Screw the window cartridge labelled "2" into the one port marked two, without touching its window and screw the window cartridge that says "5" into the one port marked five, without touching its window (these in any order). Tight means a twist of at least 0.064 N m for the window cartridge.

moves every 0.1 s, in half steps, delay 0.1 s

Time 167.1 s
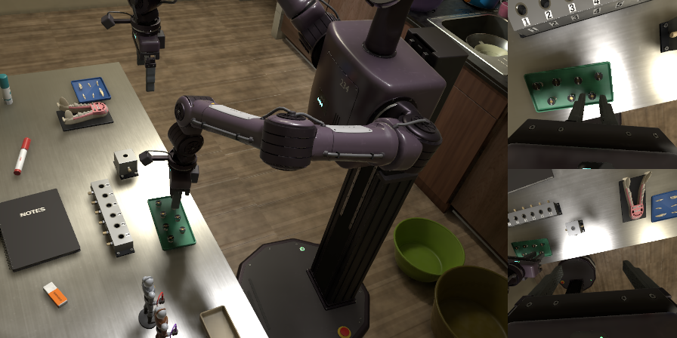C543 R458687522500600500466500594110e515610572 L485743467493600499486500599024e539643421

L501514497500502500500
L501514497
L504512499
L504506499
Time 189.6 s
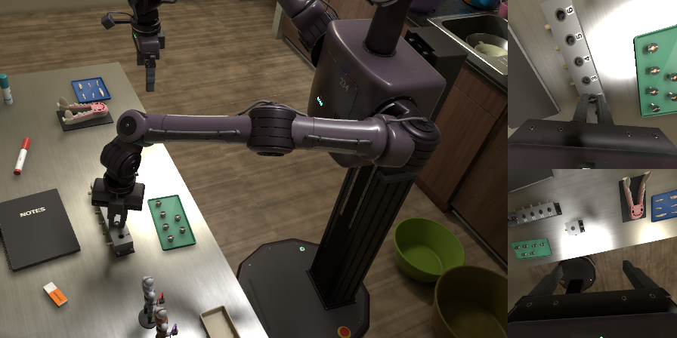C543 R458687522500600500466500594110e515609572 L453742443493600500600507493015e534651438

L508498499492610501500e499510509
L508498499491612499500e496508512
L508498499491612499500e497506511
L508498499491610499500e497510511
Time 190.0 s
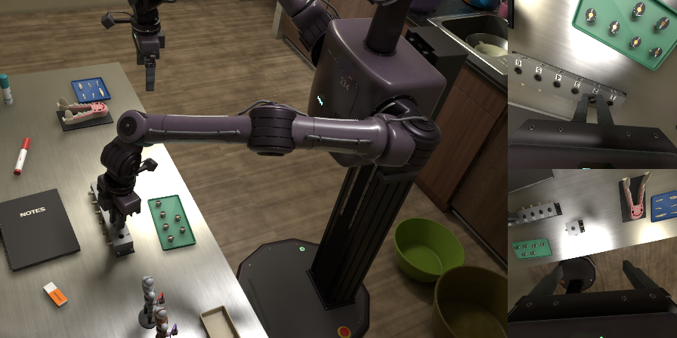C543 R458687522500600500466500594110e515609572 L453742443493600500550503414015e534650438

L508498499494612500500e498514507
L508498499494612500500e498514507
L508498499492610501500e501508508
L508498499489612499500e498506513
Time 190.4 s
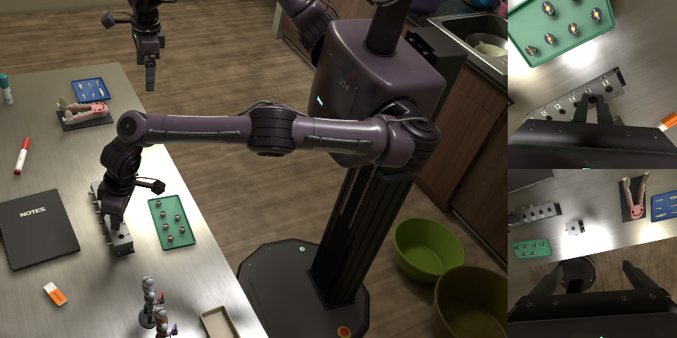C543 R458687522500600500466500594110e515609572 L453742443493600501467498406014e534651437

L508498499491612499500e496508514
L508498499492612501500e498512507
L508498499492612501500e497504505
L508498499492606501500e497502505
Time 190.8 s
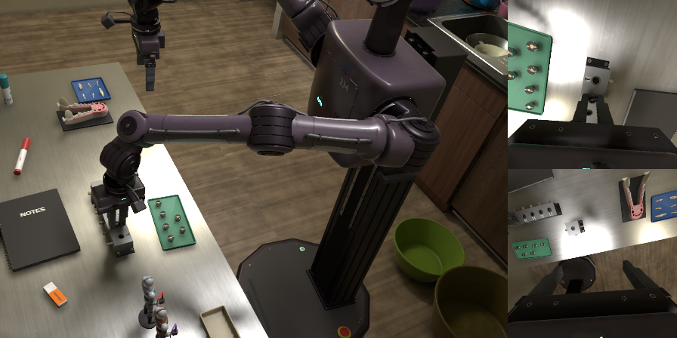C543 R458687522500600500466500594110e515609572 L453742443493600500411494455015e534651438

L508498499494590500500e501500508
L508498499496568499500e497496505
L508498499498536501500e499504504
Le500508506
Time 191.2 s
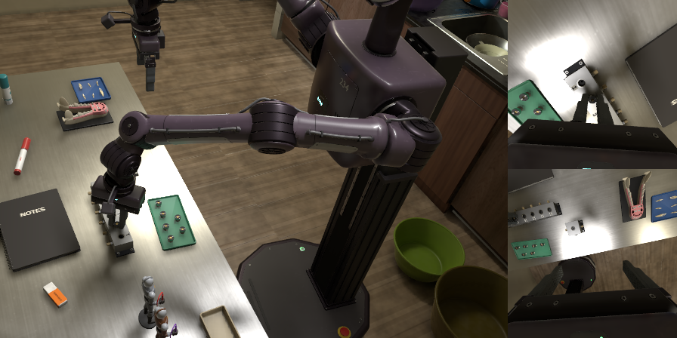C543 R458687522500600500466500594110e515609572 L453742443493600500403493522015e534648437

hold
hold
L506498500500500500500
hold
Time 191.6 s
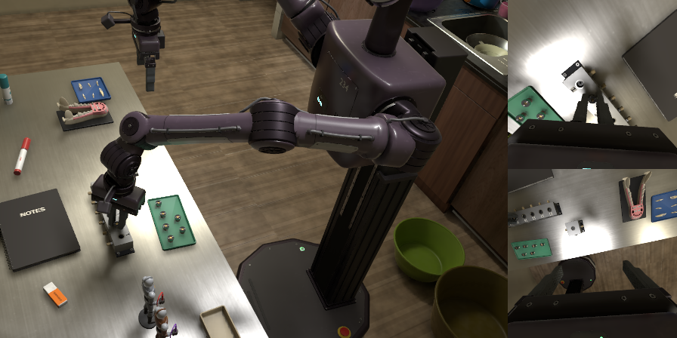C543 R458687522500600500466500594110e515609572 L453742443493600500404493527015e534648437

hold
hold
L506498500500500500500
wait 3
L506498500500500500510
L506498500500500500508
hold
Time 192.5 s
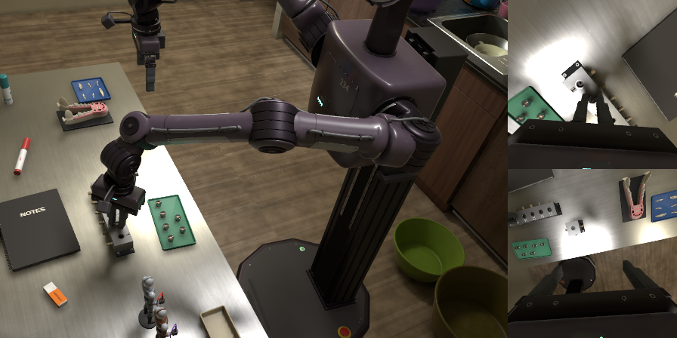C543 R458687522500600500466500594110e515609572 L453742443493600500404493527015e534648438

hold
L503498497500498500500
L505498496502472499500
L508498497504442501500
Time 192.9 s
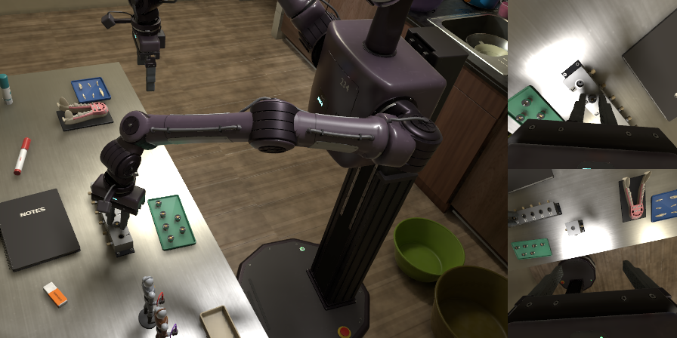C543 R458687522500600500466500594110e515609572 L454742443493600500402493519023e534649438

L508498497507416502500
L508498497506398500500
L506498498506390500500
L506500500509390501500
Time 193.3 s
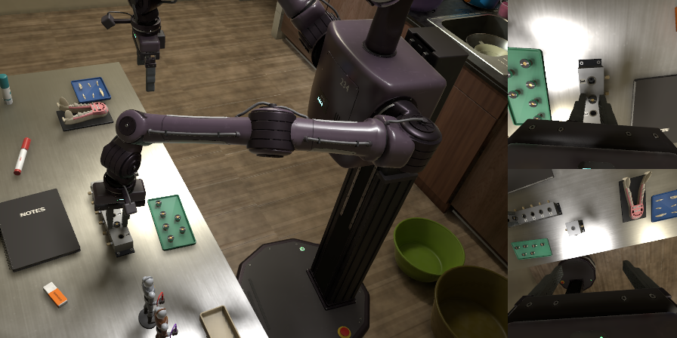C543 R458687522500600500466500594110e515609572 L453742443493600500415494447023e533654439

L508500499508390499500e499526523
L508498497508388499500e498516520
L508496499507388502500e499512509
L508498499507388502500e501506504
